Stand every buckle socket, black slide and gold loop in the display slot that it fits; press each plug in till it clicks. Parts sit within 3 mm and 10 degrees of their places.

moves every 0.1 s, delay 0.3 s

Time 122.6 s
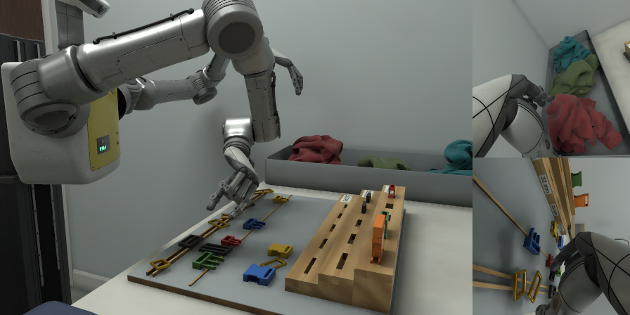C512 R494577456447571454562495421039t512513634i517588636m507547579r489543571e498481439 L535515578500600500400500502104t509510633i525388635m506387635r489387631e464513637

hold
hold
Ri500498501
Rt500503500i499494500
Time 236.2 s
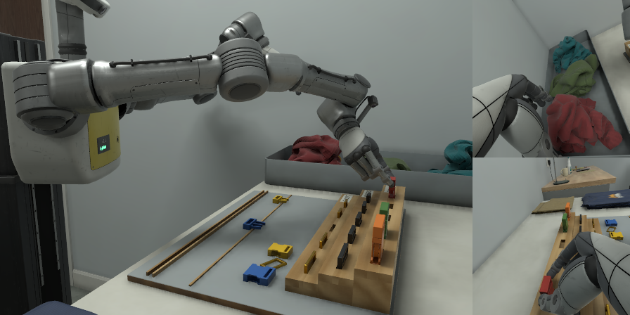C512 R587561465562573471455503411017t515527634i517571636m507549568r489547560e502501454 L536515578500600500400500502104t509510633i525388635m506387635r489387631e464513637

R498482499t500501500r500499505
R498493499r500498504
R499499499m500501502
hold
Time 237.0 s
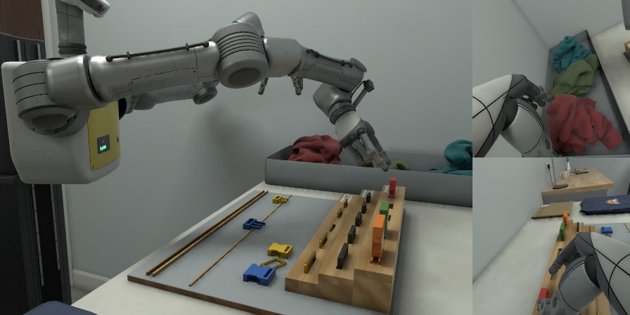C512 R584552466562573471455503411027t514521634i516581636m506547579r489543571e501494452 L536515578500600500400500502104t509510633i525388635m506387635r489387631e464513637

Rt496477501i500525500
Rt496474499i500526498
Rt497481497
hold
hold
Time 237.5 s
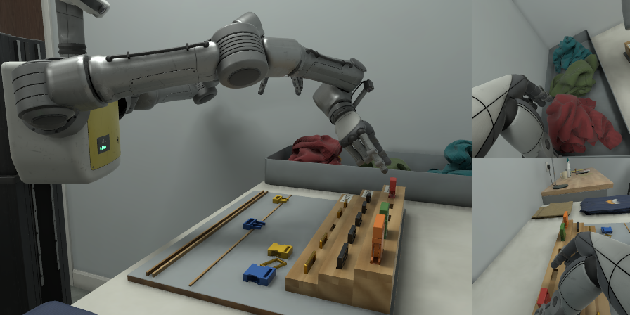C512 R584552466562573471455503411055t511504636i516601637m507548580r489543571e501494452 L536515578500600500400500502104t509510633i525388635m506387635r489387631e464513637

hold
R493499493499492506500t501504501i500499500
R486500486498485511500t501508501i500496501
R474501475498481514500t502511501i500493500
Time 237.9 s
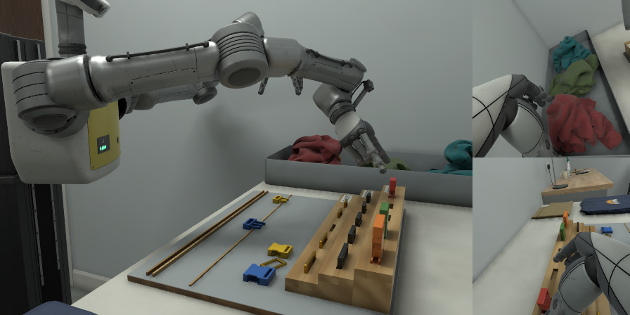C512 R584552466562573471455503411073t509490633i516610635m507548580r489543571e501494452 L536515578500600500400500502104t509510633i525388635m506387635r489387631e464513637

R463503467498481515500t502511500i500493499
R457504462498482515500t502510500i500494499
R456506461499484513500t502510496i500494499
R455507461498486512500t502510493i500492496
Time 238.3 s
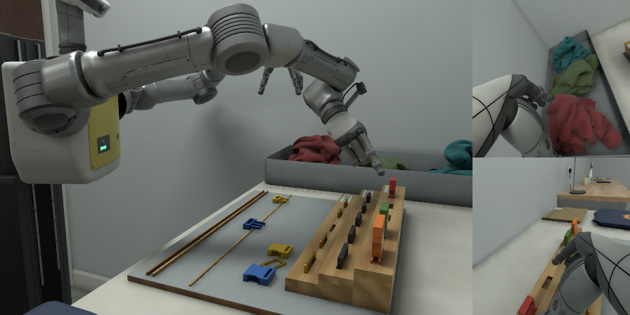C512 R576553459555581481475494403059t510500634i516602637m507548580r489543571e500488439 L536515578500600500400500502104t509510633i525388635m506387635r489387631e464513637

R455508461498487512500t503510490i500490493
R455508462498487512500t503510491i500490490
R455509461499487511500t502510495i500491492
R455510461498487511500i500491495
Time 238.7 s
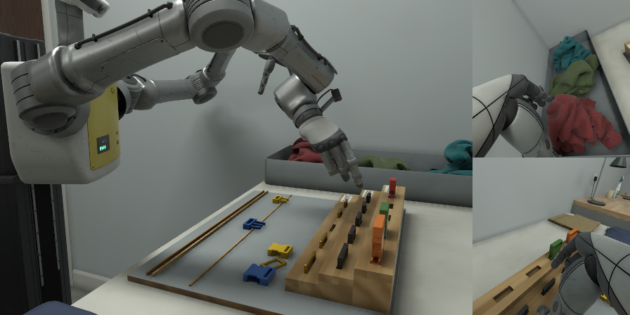C512 R558556443544589490500489401040t513513629i516592633m507548580r489543571e493479413 L536515578500600500400500502104t509510633i525388635m506387635r489387631e464513637

R456511462498487511500t499502502i500495500m500499499
R457513463498486512500t499492503i500501499m500499500
R458515463498485513500t499495499i500500499
R460519465498483514500t500500498i500498499
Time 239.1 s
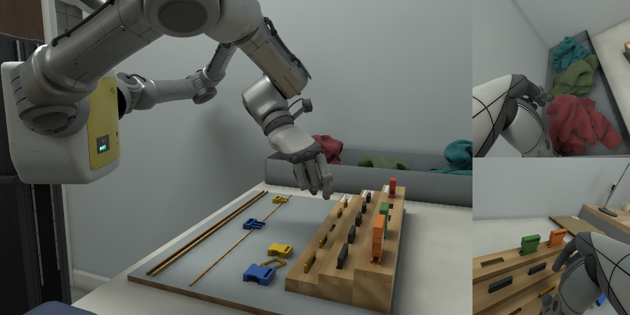C512 R539560427531595495522487403024t515524623i517580624m507548580r489543571e482475393 L535515578500600500400500502104t509510633i525388635m506387635r489387631e464513637

R464522469498482514500e468504471
R474522478498485512500t501504499i500498500
R485519487498489510500i500499500
R494512495499494506500t501511498i502489497m500500498r500501499
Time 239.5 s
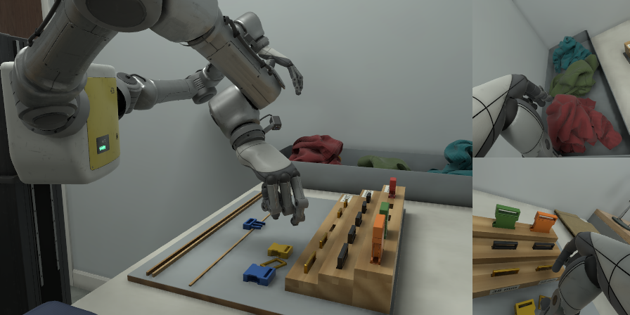C512 R521568412514599497546491412027t515520623i517578623m507547580r489543571e467475375 L535515577500600500400500502104t509510633i525388635m506387635r489387631e464513637

Rt500501500i500499500m500501500r500500501
Rt500500501i500502500r500500501
Rt499497501
hold
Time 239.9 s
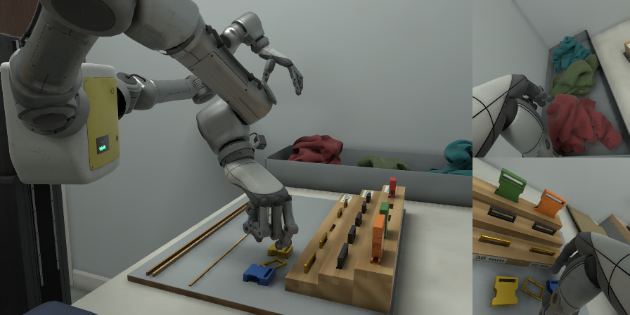C512 R516575407503600496559495420017t516527621i518572622m507547579r489544570e461477369 L536515577500600500400500502104t509510633i525388635m506387635r489387631e464513637

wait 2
R500499501
hold
R499499500
hold
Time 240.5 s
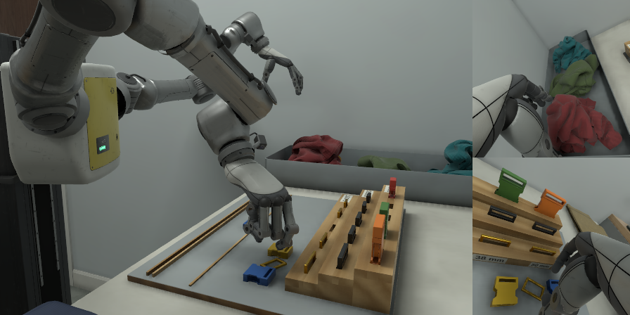C512 R516575407503600496559495419022t515524622i517577623m507548580r489543572e461477369 L536515577500600500400500502104t509510633i525388635m506387635r489387631e464513637

hold
R499515500
R499529500500501499500
R499527500
R499515499
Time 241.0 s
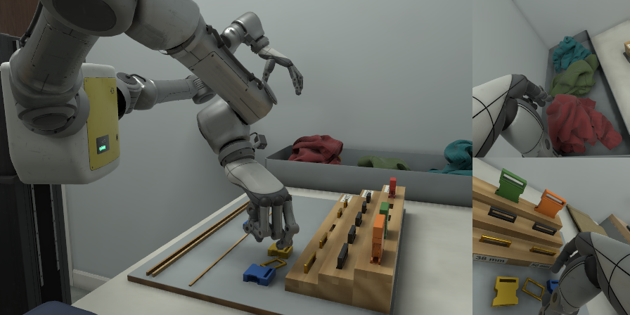C512 R516575408503600496559495419022t515524622i517577623m507548580r489543572e461477369 L535515577500600500400500502104t509510633i525388635m506387635r489387631e464513637

R499505500500500500500
hold
R499501499
R499501499
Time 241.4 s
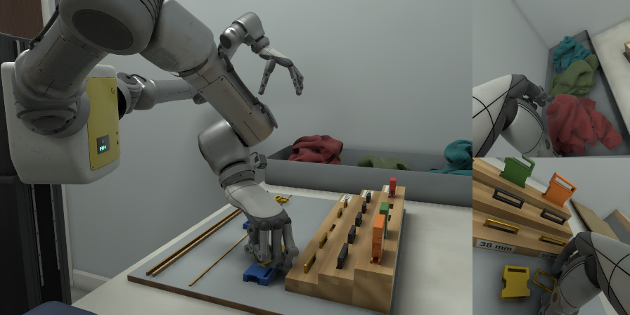C512 R516584408504600496558495419022t515524622i517577623m507548580r489543572e466482371 L536515577500600500400500502104t509510633i525388635m506387635r489387631e464513637

Rt500502501i500499501
Rt501505501i500496501
hold
Rt501505500i501495500
Rt501505500i501494500
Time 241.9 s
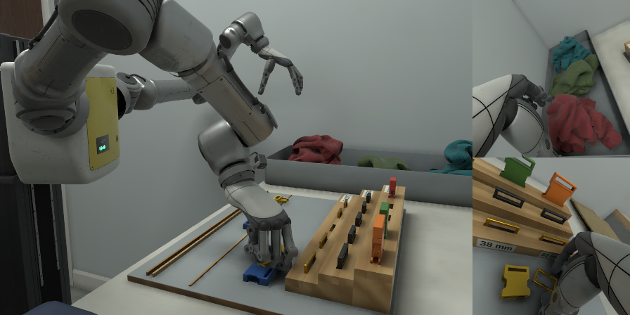C512 R516585408503600496558495419021t516525622i517577623m507548580r489543572e466483371 L535515578500600500400500502104t509510633i525388635m506387635r489387631e464513637

Rt501505500i501494500
Rt501505500i500494499
Rt501505500i500500499
Rt501505500
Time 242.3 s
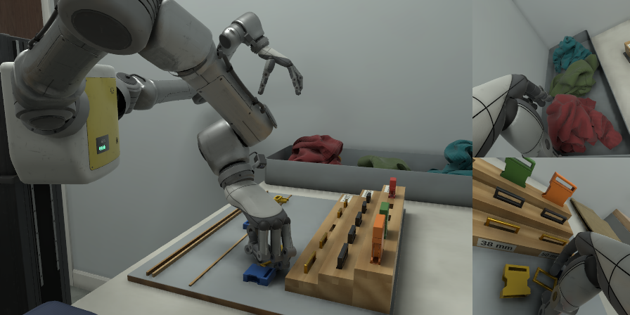C512 R516585408503600496558495419016t516528622i518571624m507547580r489543572e466483371 L535515578500600500400500502104t509510633i525388635m506387635r489387631e464513637

Rt500501500
Rt500502499i500496499m500500499r500500499
Rt500503499i501493498m500500496r500500497
R499500499t500504499
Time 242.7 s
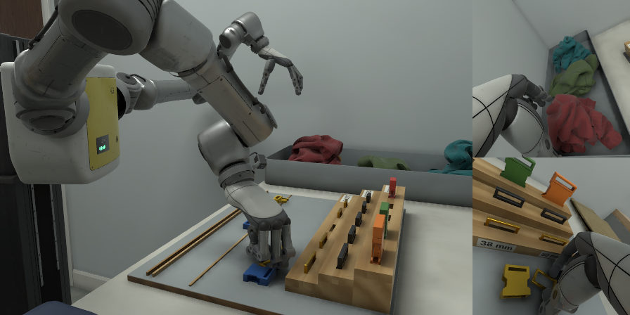C512 R516585408503600496558495419011t517531622i518569623m507547580r489543572e466483371 L535515578500600500400500502104t509510633i525388635m506387635r489387631e464513637

R499497499i501495499m500500497r500500497
R498493500m500500497r500500497
R496489504t500504499i500496499m500500497r500500497
R493486511500501500500t500505499m500500497r500500497
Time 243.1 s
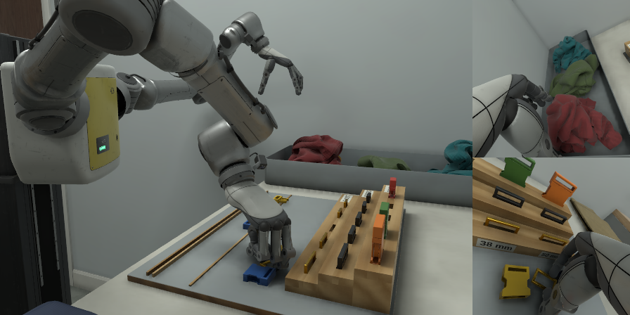C512 R516585408503600496558495419010t517531622i519567623m507548576r489543569e466483371 L536515577500600500400500502104t509510633i525388635m506387635r489387631e464513637

R485482526500507500500m500500497r500501497e515490517
R477480541500513500500e528490530
R472484550499516500500i501495498m500501497r500501498e537493538
R470491553499516501500e541501544
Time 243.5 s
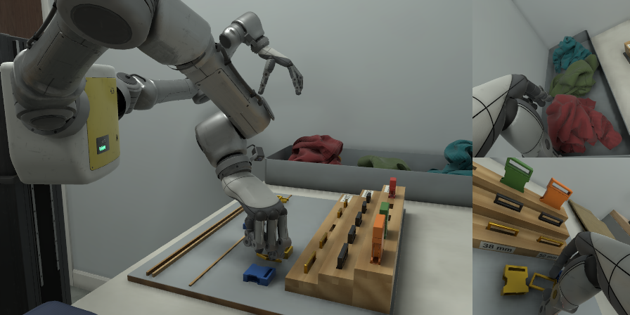C512 R514580411504600496557495418010t517531622i518567624m507548573r489543565e465481371 L535515577500600500400500502104t509510633i525388635m506387635r489387631e464513637

R469496553500515501500r500501498e541506549
R469501553500515501500e540511553
R469509551500515501500e539519555
R472517547500515501500e534525552
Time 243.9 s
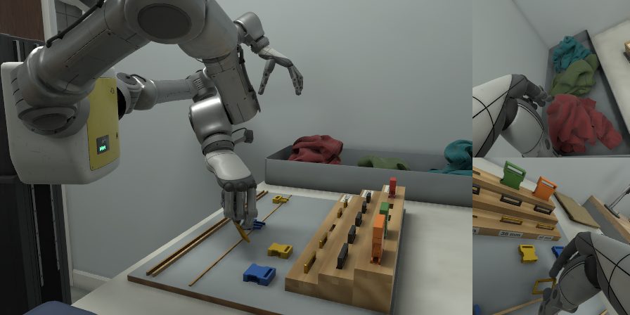C512 R502575431503600495537494407010t517532622i518567624m507549570r489545563e478478386 L536515578500600500400500502104t509510633i525388635m506387635r489387631e464513637

R481519532501510501500
R490517516
R495510505
hold
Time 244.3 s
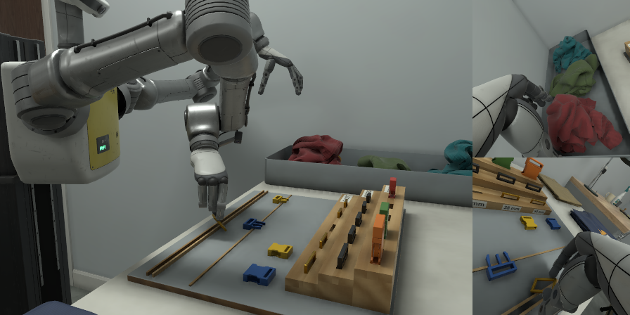C512 R490579451502600494517494402010t517532622i518567624m507549569r489545561e494484409 L536515578500600500400500502104t509510633i525388635m506387635r489387631e464513637

R499500499
hold
hold
hold
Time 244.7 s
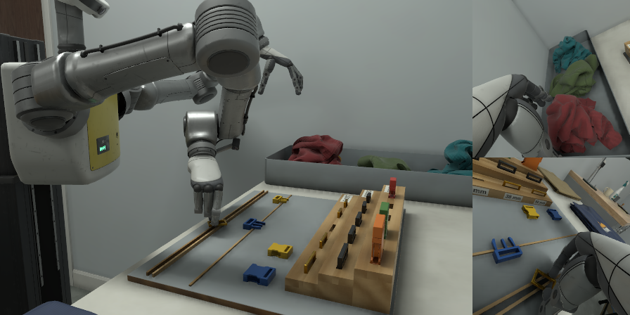C512 R488583453501600495516495401010t517532622i518567624m507549569r489545561e497489414 L535515577500600500400500502104t509510633i525388635m506387635r489387631e464513637

hold
R499500499
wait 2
Rt500502500i500497499
Rt500501500i500500501
Rt500499500i500501500
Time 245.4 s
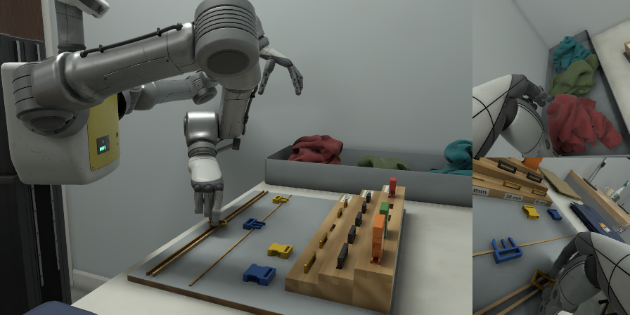C512 R488583453501600495516495401010t517531622i518567624m507549569r489545561e497489413 L536515578500600500400500502104t509510633i525388635m506387635r489387631e464513637

hold
Rt500498500i500502500
Rt500498500i500502500
Rt499495500i499506500m500500501r500500501
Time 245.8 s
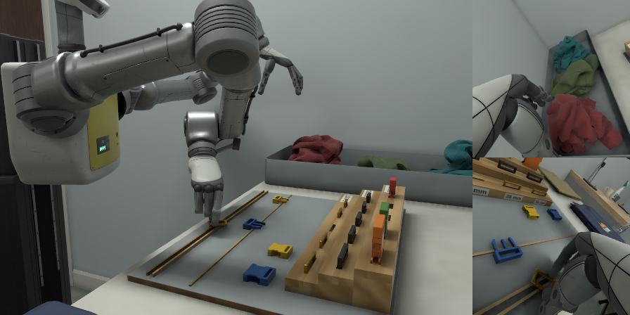C512 R488583453501600495516495401011t516531622i518567624m507549569r489545561e497489413 L536515578500600500400500502104t509510633i525388635m506387635r489387631e464513637

Rt499492500i499510500m500499505r500499505
Rm500499508r500498507
Rt499497500m500499508r500498507
Rr500499505
Rm500500503
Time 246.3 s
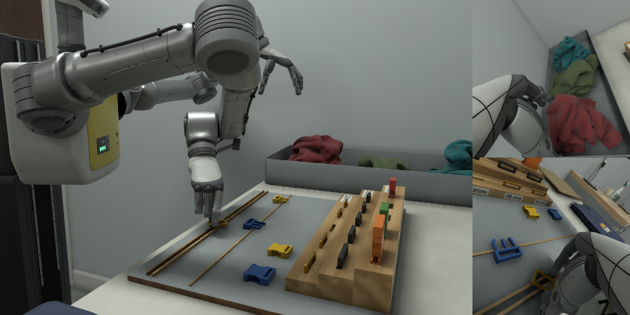C512 R488583453501600495516495401019t516526622i518574624m507548571r489545563e497489413 L536515578500600500400500502104t509510633i525388635m506387635r489387631e464513637

R499499499
R499498499
R499491499
R499481499
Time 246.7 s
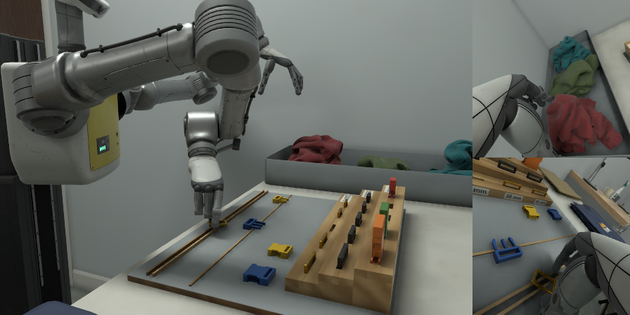C512 R488583453501600495516495401024t515523622i517579624m507547579r489543571e497489413 L536515578500600500400500502104t509510633i525388635m506387635r489387631e464513637

R499479499
hold
R499497499
hold
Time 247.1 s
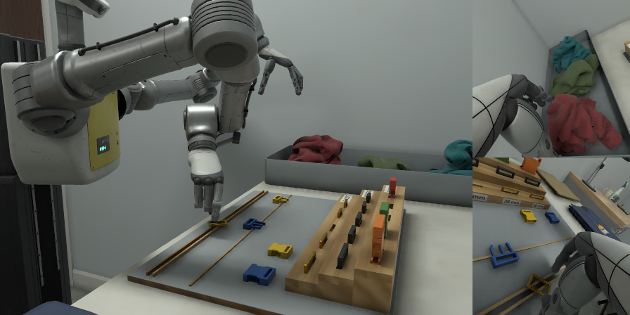C512 R488578453501600495516495401024t515523622i517579624m507547580r489543571e495486412 L536515578500600500400500502104t509510633i525388635m506387635r489387631e464513637

hold
Rt500499501i499501501
Rt498494506i498508507
Rt496483511i498521511
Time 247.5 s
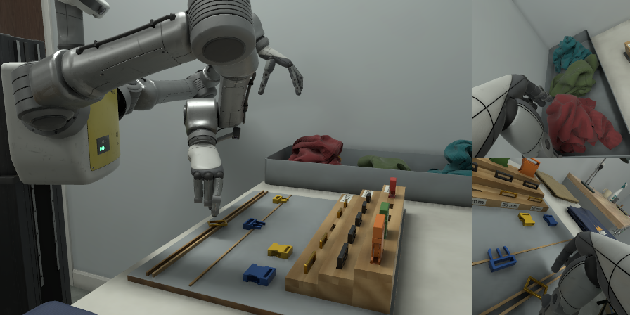C512 R488576453501600495516495401024t515523622i517579624m507547580r489543571e495484412 L536515578500600500400500502104t509510633i525388635m506387635r489387631e464513637

Rt495473510i500528509
Rt495475505i501523503
Ri501512499
Rt499492499
hold
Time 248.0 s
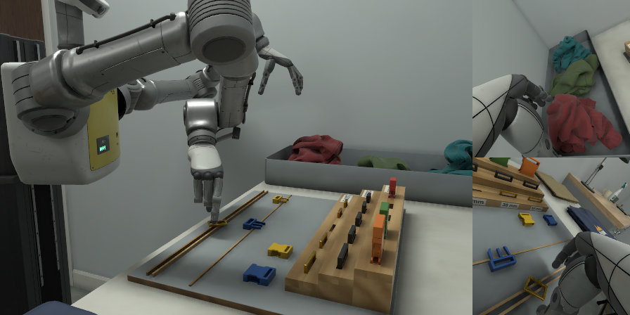C512 R488576453501600495516495401051t512507633i515600635m507547580r489543571e495484412 L536515578500600500400500502104t509510633i525388635m506387635r489387631e464513637

hold
R500493499500505502500t501505501i500496501e497489502
R502487498500511505500t501509501i500493501e494482501
R504489497500521510500t502511501i500490501e495493493
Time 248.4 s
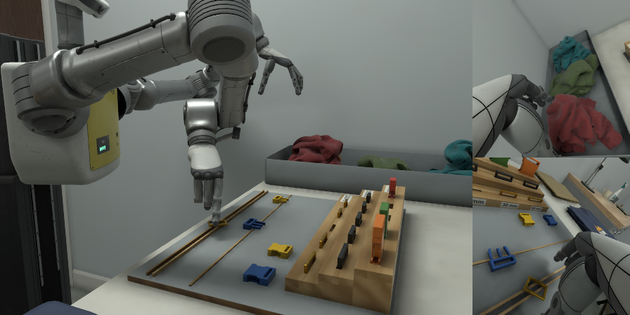C512 R488576453501600495516495401073t509491633i516612634m507547580r489543571e495484412 L536515578500600500400500502104t509510633i525388635m506387635r489387631e464513637

R505496497501531516500t502511500i500490500e498511483
R505502496504536518500t502510500i500490500
R504503495506536518500t502511500i500490500
R503504494508536517500t501505500i500490500
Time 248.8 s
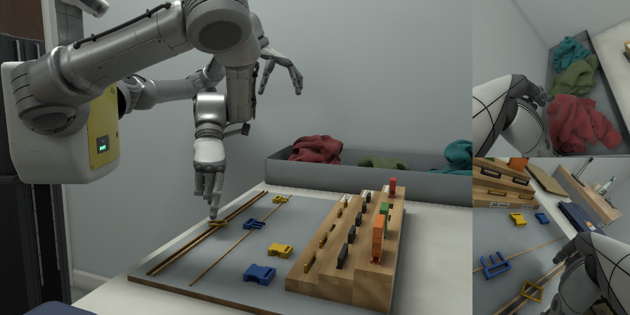C512 R489572453492600495500495400061t510498634i516604636m507547580r489543571e493480411 L535515578500600500400500502104t509510633i525388635m506387635r489387631e464513637

R502504494510537515500t501504500i500496500
R501504494513537513500t500503500i500496500
R500505494515536512500i500497500e477524457
R499505493516536510500t500499500i500499500e471525455
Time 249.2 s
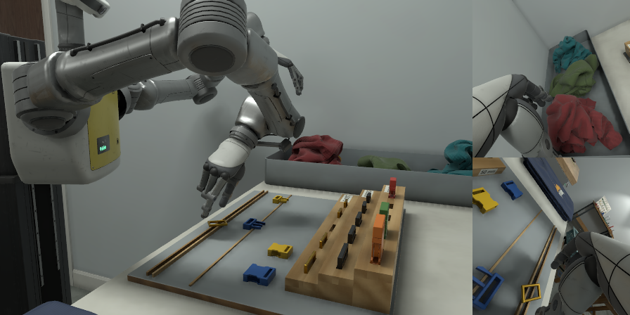C512 R490573452468594513450495413043t512511634i516591636m507547580r489543571e491490400 L536515578500600500400500502104t509510633i525388635m506387635r489387631e464513637

R497505494516535508500t500503500i501496500m500500499e465526453
R496503495514529505500t500499500i500499500m500500501e468520463
R497502497511521503500t500502500
R498501499506512501500t500502500i500497500m500499500
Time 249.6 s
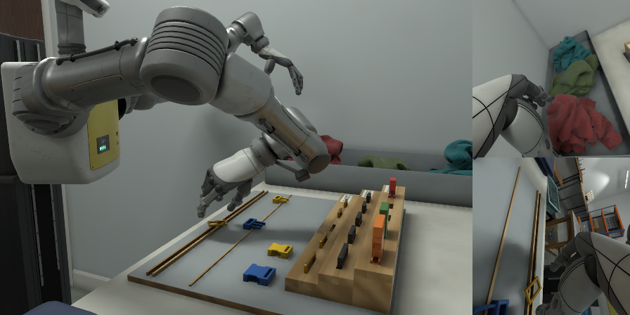C512 R491575452468582548414495450039t512513634i516587636m507547580r489543571e482500381 L536515578500600500400500502104t509510633i525388635m506387635r489387631e464513637

Rt500499500i500501500
R499500501501500500500i500501500
Rt500501500
Rm500501501
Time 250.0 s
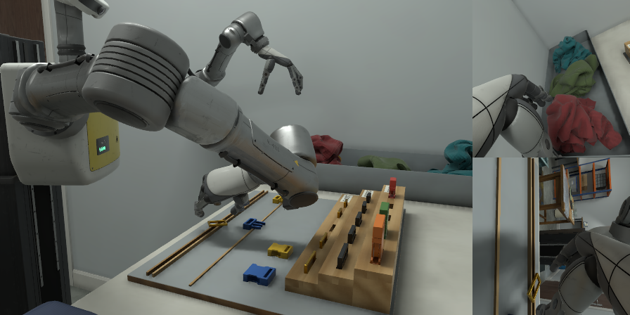C512 R491576451482571568402496479037t513514634i516586636m507547580r489543571e471506369 L535515577500600500400500502104t509510633i525388635m506387635r489387631e464513637

Rt500502500
R498499500
R498503500
R499512501500501500500
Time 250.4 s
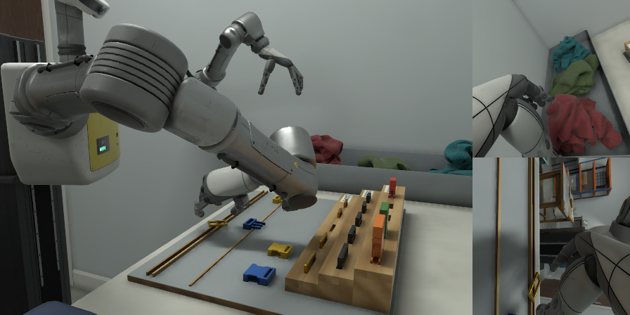C512 R491576451482571569402496480036t513514634i516586636m507546580r489543571e471506369 L536515577500600500400500502104t509510633i525388635m506387635r489387631e464513637

R499516501
R499514500
R499508500
R499503500
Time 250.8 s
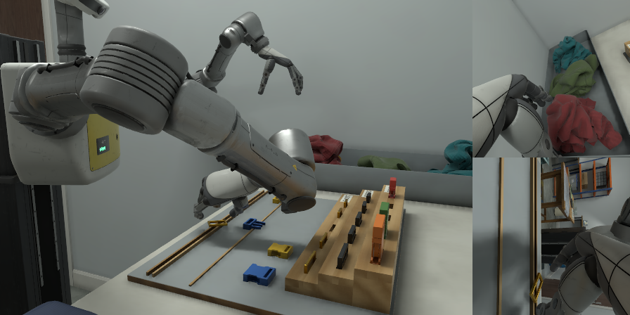C512 R491577451483571569402496480036t513515634i516586636m507547581r489543571e471507369 L535515577500600500400500502104t509510633i525388635m506387635r489387631e464513637

hold
hold
hold
hold
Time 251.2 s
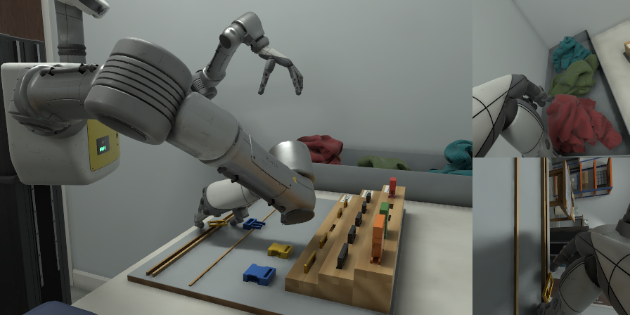C512 R491582451483571569402495480036t513515634i516586636m507547581r489543571e472510369 L536515577500600500400500502104t509510633i525388635m506387635r489387631e464513637

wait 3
R499499500t500501500i500496500
Rt501503500i500495500
Ri500495500
Rt501503500i500495500
Rt501503500i500495500
Ri500494500
Rt501503500i500495500
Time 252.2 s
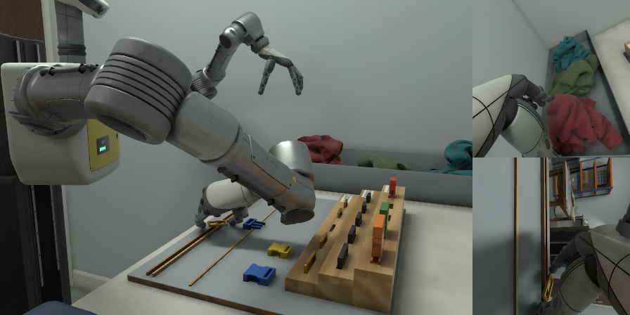C512 R491582451483571569402495480032t513517634i516582636m507547581r489543571e472510369 L536515577500600500400500502104t509510633i525388635m506387635r489387631e464513637

Rt501504500i500494500
Ri500494500
Rt500502500i500497499m500500499
Rt500506499i500493498m500500498r500501499
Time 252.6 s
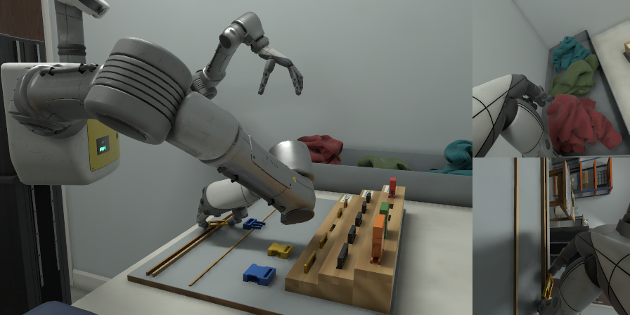C512 R491582451483571569402495480026t514520634i516576636m507547581r489543571e472510369 L536515577500600500400500502104t509510633i525388635m506387635r489387631e464513637

Rt500511498i501490497m500500496r500500497
R499497500t501512498i502489498
R499494500t501513498i502488498m500500497r500500497
R501487500499500499500t500513498i501488497m500500497r500500497
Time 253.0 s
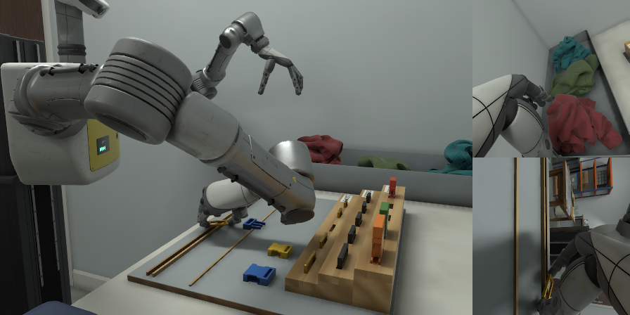C512 R491582451483571569402495480024t514520634i516574635m507547579r489544570e472510369 L536515577500600500400500502104t509510633i525388635m506387635r489387631e464513637

R505479499498499499500t501512498m500500497r500500497
R513471498492495494500t501512498m500500497r500501497
R522466497483490486500t501512498m500500497r500501497
R531465497475486481500t501512498m500500497r500501497e522454532
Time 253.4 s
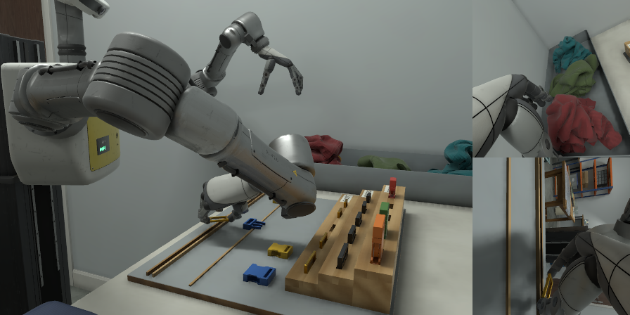C512 R492578451483571568402496480023t514521634i516573636m507548575r489544566e472508369 L536515577500600500400500502104t509510633i525388635m506387635r489387631e464513637

R537470496473485479500t501512498m500500497r500501497e525454540
R542476495473485479500t501512498m500500497
R545482493473485479500t500512498m500501497r500501498
R547488491473485479500t500512498r500502499
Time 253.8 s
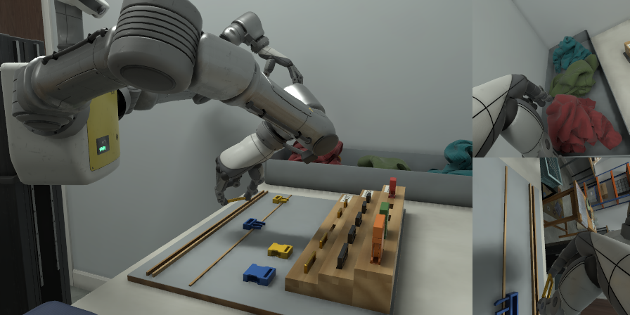C512 R503566449491589545407509465023t514521634i516573635m507548571r489545562e476495376 L536515577500600500400500502104t509510633i525388635m506387635r489387631e464513637

R547494491473485479500t500512498
R546500491473485478500t500512498
R544506492472484478500t500512498
R539513493471484477500t500512498e519495550
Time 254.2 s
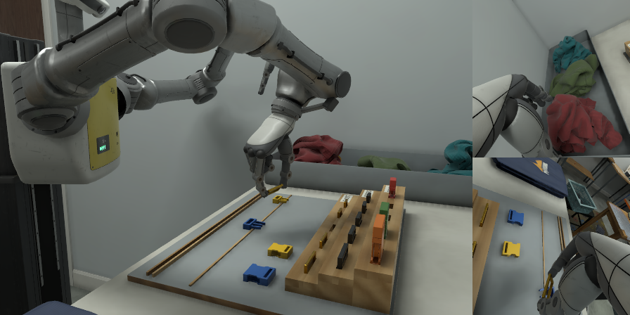C512 R523560445514598511421518441024t514521634i516573635m507548568r489546560e485481393 L536515578500600500400500502104t509510633i525388635m506387635r489387631e464513637

R533521494470483476500t500512498e520503553
R524525495474485479500t500512498e518511546
R514525497483489485500t500512498e515517534
R505519498490494492500t500512498
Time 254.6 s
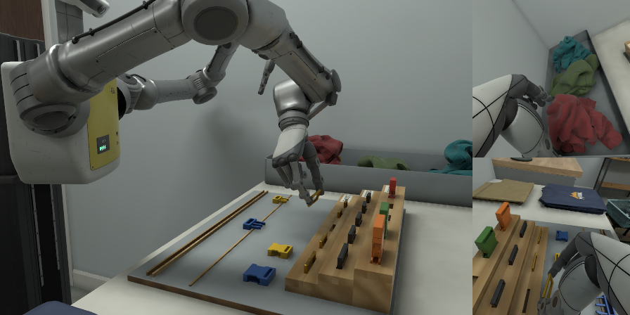C512 R542564441545587480442511419024t514521634i516573635m507549568r489547560e491476412 L536515578500600500400500502104t509510633i525388635m506387635r489387631e464513637

R500510498t500512498
Rt499512498
Rt499512498
Rt499512498
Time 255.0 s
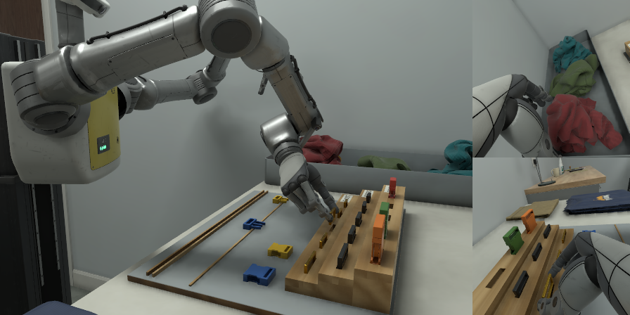C512 R549572440563571470455502411024t514521634i516573635m507549568r489547560e497480426 L536515578500600500400500502104t509510633i525388635m506387635r489387631e464513637

Rt499512498
Rt499513498
R499500498t499513498
R499500498500500499500t499512498
Rt499513498
Rt499513498
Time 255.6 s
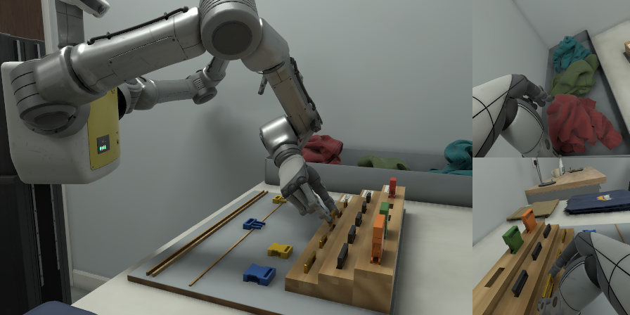C512 R548572439563571469455501411024t514521634i516573635m507549568r489547560e497481426 L536515578500600500400500502104t509510633i525388635m506387635r489387631e464513637

Rt499513498
Rt499513498
R499501499t499513498
R499502500499500499500t498513498
R499504500t498513498
R499506499t498513498
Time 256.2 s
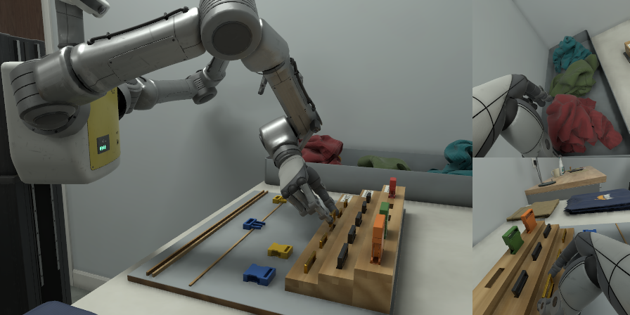C512 R549572439564570469455502411024t514521634i516573635m507549568r489547560e497481426 L536515578500600500400500502104t509510633i525388635m506387635r489387631e464513637

R499507499t498513498
R499507499t498513498
R499504499t498513497
Rt498512498i502489498
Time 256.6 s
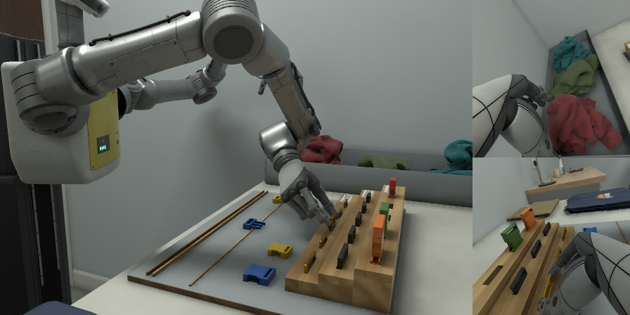C512 R549575439565570469455501411024t514521634i516573635m507549568r489547560e498483427 L536515578500600500400500502104t509510633i525388635m506387635r489387631e464513637

Rt498512498
Rt498512498
Rt498509498i501491498
Rt499503499i500497499
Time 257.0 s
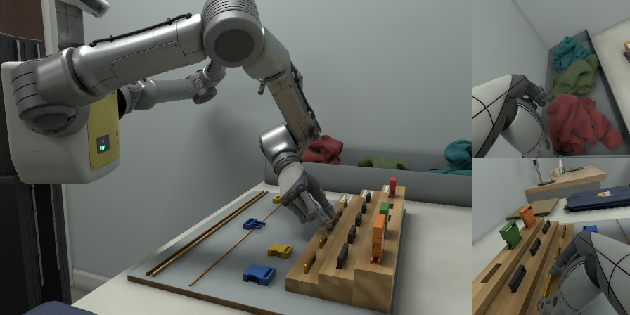C512 R549576439565569469455501411024t514521634i516573635m507549568r489547560e498484428 L535515578500600500400500502104t509510633i525388635m506387635r489387631e464513637

Rt500499500i500501500
hold
Rt500499500
Rt500498500i500500499
